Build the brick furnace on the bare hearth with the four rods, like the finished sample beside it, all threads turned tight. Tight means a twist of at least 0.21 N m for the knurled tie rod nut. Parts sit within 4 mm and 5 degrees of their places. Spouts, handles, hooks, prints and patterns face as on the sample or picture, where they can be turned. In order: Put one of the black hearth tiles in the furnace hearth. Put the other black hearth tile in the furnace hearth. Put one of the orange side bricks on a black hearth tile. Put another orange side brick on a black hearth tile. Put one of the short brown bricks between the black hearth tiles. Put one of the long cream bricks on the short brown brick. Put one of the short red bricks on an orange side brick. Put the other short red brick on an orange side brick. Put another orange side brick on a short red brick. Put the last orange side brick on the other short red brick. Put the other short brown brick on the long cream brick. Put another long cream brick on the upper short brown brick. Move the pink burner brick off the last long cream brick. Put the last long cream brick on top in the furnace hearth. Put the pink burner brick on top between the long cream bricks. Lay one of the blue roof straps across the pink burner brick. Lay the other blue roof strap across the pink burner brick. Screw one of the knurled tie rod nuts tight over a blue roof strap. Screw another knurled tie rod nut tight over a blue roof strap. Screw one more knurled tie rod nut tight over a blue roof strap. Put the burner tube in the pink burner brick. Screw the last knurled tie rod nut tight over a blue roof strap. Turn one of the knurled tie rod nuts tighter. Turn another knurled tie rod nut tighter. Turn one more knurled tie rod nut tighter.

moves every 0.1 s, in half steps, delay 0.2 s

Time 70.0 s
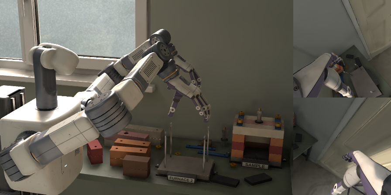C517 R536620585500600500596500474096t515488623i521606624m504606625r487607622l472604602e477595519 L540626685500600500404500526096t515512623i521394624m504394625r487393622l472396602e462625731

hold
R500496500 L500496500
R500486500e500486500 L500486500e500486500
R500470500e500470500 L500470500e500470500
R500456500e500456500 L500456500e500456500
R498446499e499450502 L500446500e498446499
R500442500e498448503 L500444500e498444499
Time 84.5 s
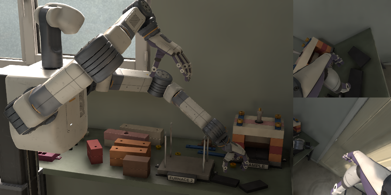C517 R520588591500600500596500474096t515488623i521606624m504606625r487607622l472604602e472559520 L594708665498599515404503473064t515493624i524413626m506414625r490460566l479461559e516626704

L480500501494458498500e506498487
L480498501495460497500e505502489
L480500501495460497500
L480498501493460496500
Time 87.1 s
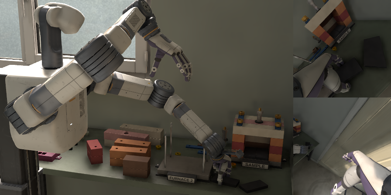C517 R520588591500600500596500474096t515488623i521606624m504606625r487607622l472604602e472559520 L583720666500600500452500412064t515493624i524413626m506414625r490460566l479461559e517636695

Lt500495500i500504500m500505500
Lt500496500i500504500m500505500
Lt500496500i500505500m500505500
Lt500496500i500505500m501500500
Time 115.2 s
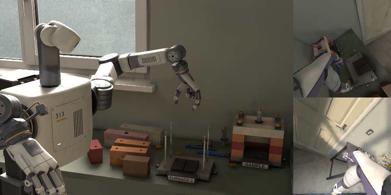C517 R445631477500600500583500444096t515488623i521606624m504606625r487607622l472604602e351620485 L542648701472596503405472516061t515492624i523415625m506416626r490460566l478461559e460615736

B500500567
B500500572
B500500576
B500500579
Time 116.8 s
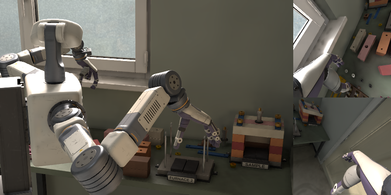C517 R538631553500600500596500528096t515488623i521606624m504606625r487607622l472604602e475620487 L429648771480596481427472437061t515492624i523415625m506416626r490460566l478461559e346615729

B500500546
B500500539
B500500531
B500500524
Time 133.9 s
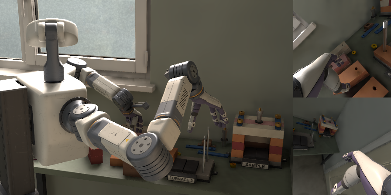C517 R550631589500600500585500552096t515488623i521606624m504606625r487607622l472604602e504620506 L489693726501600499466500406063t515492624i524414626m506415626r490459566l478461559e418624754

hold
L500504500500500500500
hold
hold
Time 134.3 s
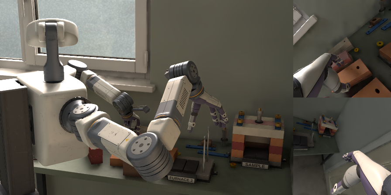C517 R550631589500600500585500552096t515488623i521606624m504606625r487607622l472604602e504620506 L488697727500600500472500404063t515492624i524414626m506415626r490459566l478461559e418627754

L501512498
L501526498
L501536498
L500534500
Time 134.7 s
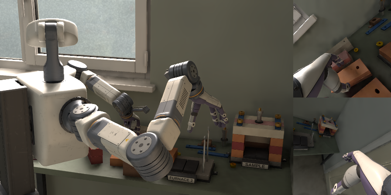C517 R550631589500600500585500552096t515488623i521606624m504606625r487607622l472604602e504620506 L488698727500600500472500404063t515492624i524414626m506415626r490459566l478461559e418627754

L500530500e511510495
L500526500
L500516500
hold
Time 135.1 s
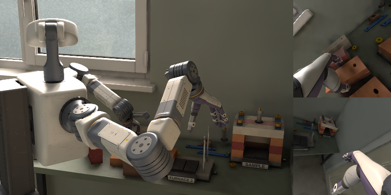C517 R550631589500600500585500552096t515488623i521606624m504606625r487607622l472604602e504620506 L488705727500600500472500404063t515492624i524414626m506415626r490459566l478461559e419630753

hold
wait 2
Lt500494500i500505500m500505500
hold
Li500505500m500505500
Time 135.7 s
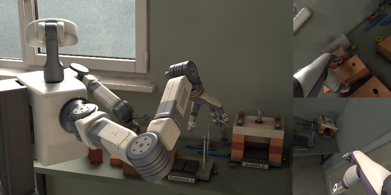C517 R550631589500600500585500552096t515488623i521606624m504606625r487607622l472604602e504620506 L488706727500600500472500404063t515492624i524414626m506415626r490459566l478461559e420631753

Lt500495500i500505500m500505500
Li500505500m500502500
Lt501494500i500503500m500504499
Lt502478497i499509499m500510497r500500498l501500498
Lt503463491i498517497m500517495r500500497
L500498500502500501500t504459488i498520496m500520494l501499497
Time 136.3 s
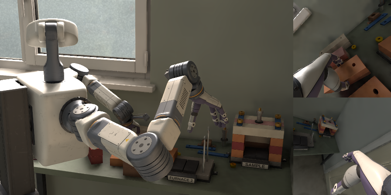C517 R550631589500600500585500552096t515488623i521606624m504606625r487607622l472604602e504620506 L488706727500600500472500404051t515487624i524421626m506420626r490459566l478461559e420631753

L501480498t504459486i498523495m500522493r500500497
L505458496500502500500r500500497l501500498
L515430491500508500500r500500497l500500498
L529412485500516500500m499523493r500500497l500500498e507454500
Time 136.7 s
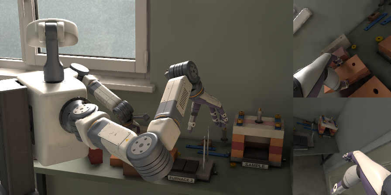C517 R550631589500600500585500552096t515488623i521606624m504606625r487607622l472604602e504620506 L488706727500600500472500404048t515484625i524421626m506421625r490459563l479460556e420631753

L539400480500522500500e512446496
L547394476500526500500r500499497l500499498e516442494
L552394472500530500500
L556396470500532500500
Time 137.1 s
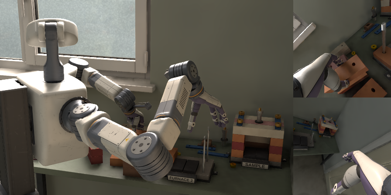C517 R550631589500600500585500552096t515488623i521606624m504606625r487607622l472604602e504620506 L493690724500600500463500407048t515484624i524421626m507421625r490460560l479460554e421623753

L561408466500536500500t503459486m499522493r499499498l500499498
L566422465500538500500
L572438463500540500500e534466481
L572454463500540500500
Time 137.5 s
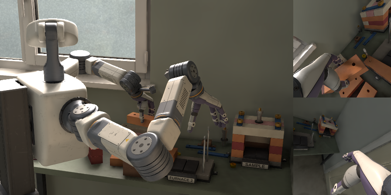C517 R550631589500600500585500552096t515488623i521606624m504606625r487607622l472604602e504620506 L502672719500600500446500416047t516484624i524421626m506421625r490459557l479459552e425613751

L570470462498540499500
L569478464499540497500
L570484462499542497500
L572486463500542500500
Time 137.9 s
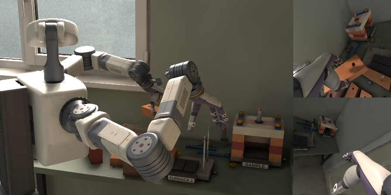C517 R550631589500600500585500552096t515488623i521606624m504606625r487607622l472604602e504620506 L518660711499600500423499436047t515484624i524421626m506421625r490458556l478458551e433609747

L570486462500540500500e544500474
L571486461500540500500e542498472
L570486462499540497500e543502471
L570488462499540497500e545506467
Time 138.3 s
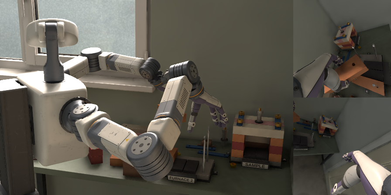C517 R550631589500600500585500552096t515488623i521606624m504606625r487607622l472604602e504620506 L532657704499600500408499461047t515484624i524421626m506421625r490458556l478458551e441609742

L571494465500540500500
L570502462500540500500
L570512462500540500500
L570518462499540497500
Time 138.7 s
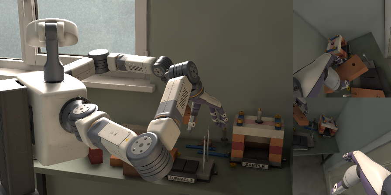C517 R550631589500600500585500552096t515488623i521606624m504606625r487607622l472604602e504620506 L545655697500600500401499484048t515484624i524421626m506421625r490458556l478458551e450610736

L566524465501538498500
L562526467501536498500
L544530476501526498500
L522528488501514498500
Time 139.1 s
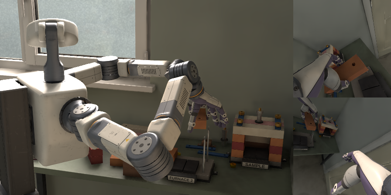C517 R550631589500600500585500552096t515488623i521606624m504606625r487607622l472604602e504620506 L560659689499600500401499515048t515484624i524421626m506421625r490458556l478458551e461616726

L507518497
hold
L500498500498500499500
L498498499
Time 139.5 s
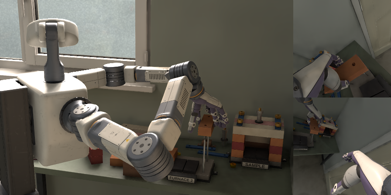C517 R550631589500600500585500552096t515488623i521606624m504606625r487607622l472604602e504620506 L567664686499600500404499527047t515484624i524421626m506421625r490458556l478458551e466621720

L498498499500500500500
L498500499
L498506499503502499500
L498512499
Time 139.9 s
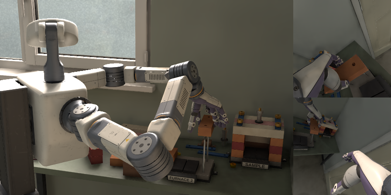C517 R550631589500600500585500552096t515488623i521606624m504606625r487607622l472604602e504620506 L567665686499600499404500527047t515484624i524421626m506421625r490458556l478458551e466621720

L500514500500502500500
L500518500t502459486r500499500e500504500
L500528500e502508501
L500542500
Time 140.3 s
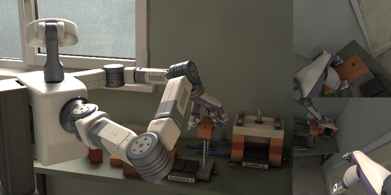C517 R550631589500600500585500552096t515488623i521606624m504606625r487607622l472604602e504620506 L566667686500600501404500528047t515484624i524421626m506421625r490458556l478458551e466622720

L500560500
L500574500
L500582500
L500580500
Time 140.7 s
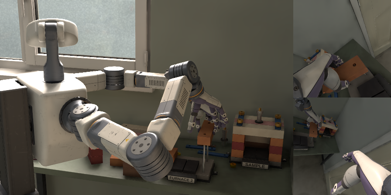C517 R550631589500600500585500552096t515488623i521606624m504606625r487607622l472604602e504620506 L567674686500600500404500528047t514484624i523421626m506421625r490457556l478458551e466626720

L500576500e501536491
L501578498e504536486
L501576498e503538485
L498570499e504538486
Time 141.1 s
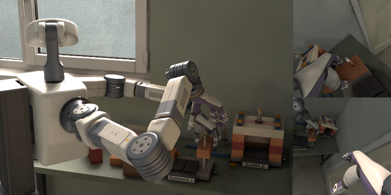C517 R550631589500600500585500552096t515488623i521606624m504606625r487607622l472604602e504620506 L567691686499600500404499528047t514484624i523421626m506421625r490457556l478458551e466635718

L500554500
L500538500
L500522500
L498512499
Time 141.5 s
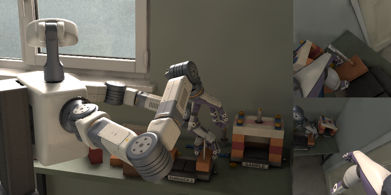C517 R550631589500600500585500552096t515488623i521606624m504606625r487607622l472604602e504620506 L567705686499600500404499528047t514484624i523421626m506421625r490457556l478458551e466642716

hold
L500502500
hold
hold
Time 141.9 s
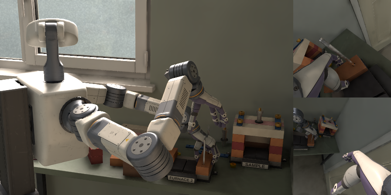C517 R550631589500600500585500552096t515488623i521606624m504606625r487607622l472604602e504620506 L567709685500600500404500528047t514484624i523421626m506421625r490457556l478458551e466644715

Lt503468492i499517497m500517496
Lt501489498i500506499m500506499
Lt500501500i500499500m500499500
Lt500503500i500497500m500497500
Lt500504500i500495500m500495500
Lt500509500i500490500m500490500r500500503l500502504
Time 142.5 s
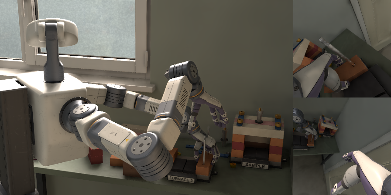C517 R550631589500600500585500552096t515488623i521606624m504606625r487607622l472604602e504620506 L567709686500600500404500528050t514486624i524421625m506421626r490457556l478458551e466644715

L500500500t501507500i500495500m500495500r500501504l500501503
Lt501503500i500499500m500499500r500502507l501502506
Lt501499500r500501504l501501504
L500498500t500498500i500502500r500499503l500500503
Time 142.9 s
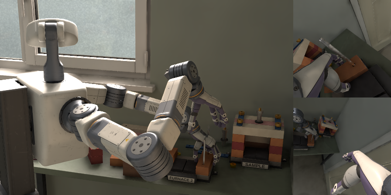C517 R550631589500600500585500552096t515488623i521606624m504606625r487607622l472604602e504620506 L567709686500600500404500528066t514494624i524412626m506412626r490458559l478460553e466644715

L500494500r500500502l500500502
L500476500r500500502
L500452500
L500420500r500501501l501500501
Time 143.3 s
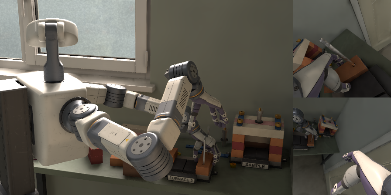C517 R550631589500600500585500552096t515488623i521606624m504606625r487607622l472604602e504620506 L567708686500600500404500528063t515493624i524415626m506414626r490458564l478460558e466644715

L498396499r500501501e497438522
L488388500500494500500
L477392499500486500500
L458420499500474500500
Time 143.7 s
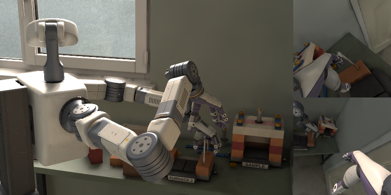C517 R550631589500600500585500552096t515488623i521606624m504606625r487607622l472604602e504620506 L567694686500600500404500528063t515492624i524415626m506414626r490459565l479461559e466636718

L443442499500464500500
L435460498499460502500
L435466498499458502500
L435474498499458502500
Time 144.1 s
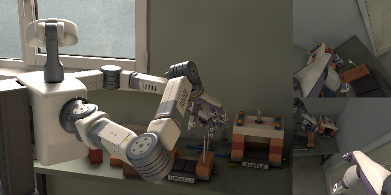C517 R550631589500600500585500552096t515488623i521606624m504606625r487607622l472604602e504620506 L561678685500600501401500516063t515492624i524415626m506414626r490460566l479461559e461624726

L435478498500458500500e477464521
L435482498500458500500e479468517
L436484496499458502500
L436488496499458502500
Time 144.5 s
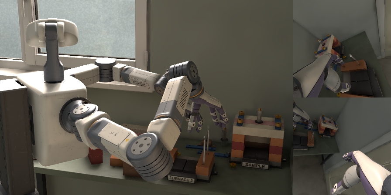C517 R550631589500600500585500552096t515488623i521606624m504606625r487607622l472604602e504620506 L546671685500600500401500484063t515492624i524415626m506414626r490460566l479461559e455617732

L436488496499458502500
L435490498499460502500
L435490498501460503500
L435490498501458503500
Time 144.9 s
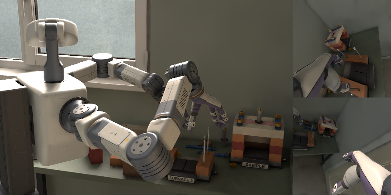C517 R550631589500600500585500552096t515488623i521606624m504606625r487607622l472604602e504620506 L533668684501600500410500456063t515492624i524415626m506414626r490460566l479461559e452614735

L436490496501458503500e503484495
L434498495499458502500e503488495
L434508495500458500500e504490493
L434530495499460502500e508488488
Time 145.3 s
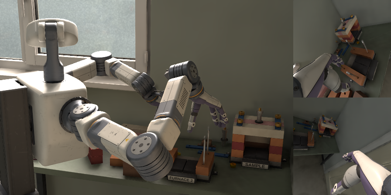C517 R550631589500600500585500552096t515488623i521606624m504606625r487607622l472604602e504620506 L519666684500600500426500433063t515492624i524415626m506414626r490460566l479461559e452611735

L436548496501460503500e514480483
L437572497501460503500e520478477
L437590497499460502500e525494473
L440600497499462502500e527526477
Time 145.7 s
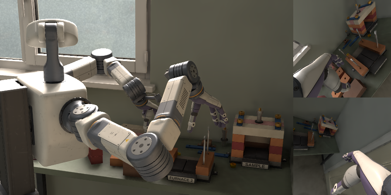C517 R550630589500600500585500552096t515488623i521606624m504606625r487607622l472604602e504620506 L506671683501600500448500415063t515492624i524415626m506414626r490460566l479461559e453608733

L446596498499466502500
L465578499500476500500
L481558500500486500500
L493530500
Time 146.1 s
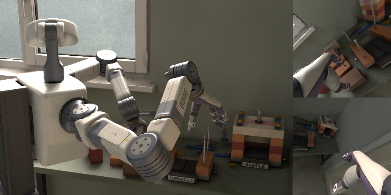C517 R550631589500600500585500552096t515488623i521606624m504606625r487607622l472604602e504620506 L496687683500600500469500405063t515492624i524415626m506414626r490460566l479461559e457612729

hold
hold
hold
hold
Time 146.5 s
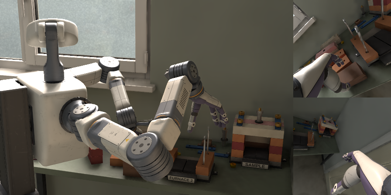C517 R550631589500600500585500552096t515488623i521606624m504606625r487607622l472604602e504620506 L492697683500600500477500403063t515492624i524415626m506414626r490460566l479461559e459618729

hold
L500514500
L500528500
L501536498
L503534499
L500530500
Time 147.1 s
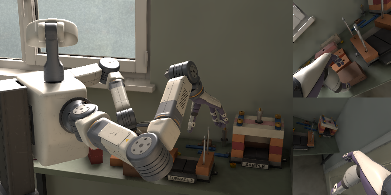C517 R550631589500600500585500552096t515488623i521606624m504606625r487607622l472604602e504620506 L492699683500600500477500403063t515492624i524415626m506414626r490460566l479461559e459620729

L500526500e506510494
L500516500
L500506500
hold
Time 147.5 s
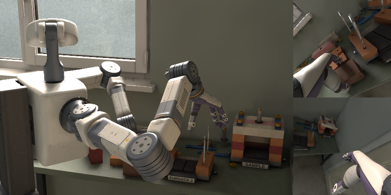C517 R550631589500600500585500552096t515488623i521606624m504606625r487607622l472604602e504620506 L492706683500600500477500403063t515492624i524415626m506414626r490460566l479461559e460623728

hold
L500500500
Lt500495500i500504500m500505500
hold
Li500504500m500505500
Lt500496500i500505500m500506500
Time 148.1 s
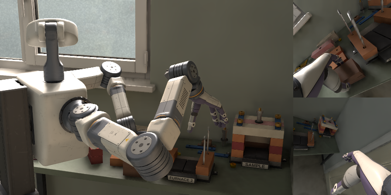C517 R550631589500600500585500552096t515488623i521606624m504606625r487607622l472604602e504620506 L492706683500600500477500403061t515491624i524416626m506415626r490460566l479461559e460623727

Lt500496500i500505500m500506500
Lt500501500i500505500m500501500
Lt500492499m500504498
Lt502475495i499510498m500511496r500500498l500500498
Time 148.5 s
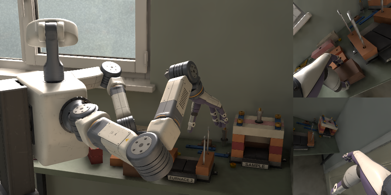C517 R550631589500600500585500552096t515488623i521606624m504606625r487607622l472604602e504620506 L492706683500600500477500403052t515487624i524420626m506421626r490460566l479461559e460623727

Lt503460489i498517496m500518494r500500497
Lt504459487i498519495m499519494l501500497
L500496500t504458487i498522495m499522494r500500497
L502480501r500500497l501499498
L503458502l500500498
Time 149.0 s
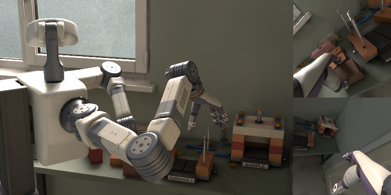C517 R550631589500600500585500552096t515488623i521606624m504606625r487607622l472604602e504620506 L492707683500600500477500403048t515485624i524422625m506422625r490460563l479461557e460624727

L509434504m500521493r500500497l500500498
L517418507
L525402509502502501500t503458486r500499497l500499498e486434507
L530394513e484412499
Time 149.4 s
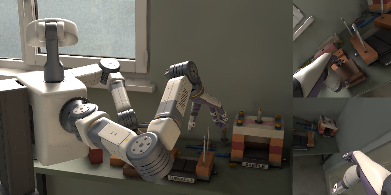C517 R550631589500600500585500552096t515488623i521606624m504606625r487607622l472604602e504620506 L493697683500600500477500403048t515485624i524423625m506423625r490460560l479460554e459619728

L534390513e480402494
L538392515r500499499l500499498e477416495
L544394517e475420491
L553400521e477422485
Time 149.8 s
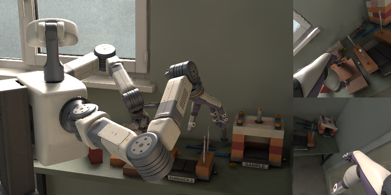C517 R550631589500600500585500552096t515488623i521606624m504606625r487607622l472604602e504620506 L499677686500600501476500403047t515485624i524423625m507423625r490459557l479459552e456604729

L563406524498502499500r499499499e483438482
L571414527e491460485
L580422531500502500500
L585436534500502500500
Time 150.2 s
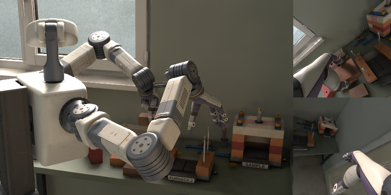C517 R550631589500600500585500552096t515488623i521606624m504606625r487607622l472604602e504620506 L510657690500600500476500403047t515485624i524423625m507423625r490458556l478459551e452589726

L593452537
L596472539501502498500
L595508538
L587544535501502498500
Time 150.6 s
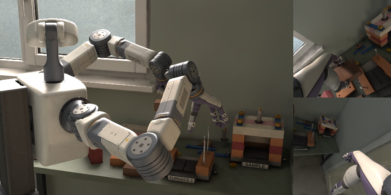C517 R550631589500600500585500552096t515488623i521606624m504606625r487607622l472604602e504620506 L528645697499600499475499403047t515485624i524423625m507423625r490458556l478459551e454587722

L569580526
L551600521501502498500
L538608515
L533610512
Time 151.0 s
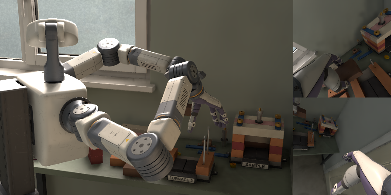C517 R550631589500600500585500552096t515488623i521606624m504606625r487607622l472604602e504620506 L544655703499600499474499404047t515485624i524423625m507423625r490458556l478459551e462595717

L527614510e523564487
L520614506e522564485
L509610504e514560490
L503604499e512556489
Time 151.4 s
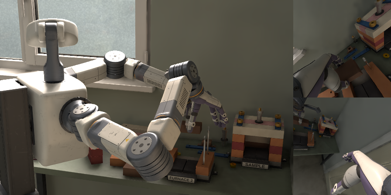C517 R550631589500600500585500552096t515488623i521606624m504606625r487607622l472604602e504620506 L550677706499600500473500404047t515485624i524423625m507423625r490458556l478459551e468609714

L497580501
L498552499
L500526500
hold
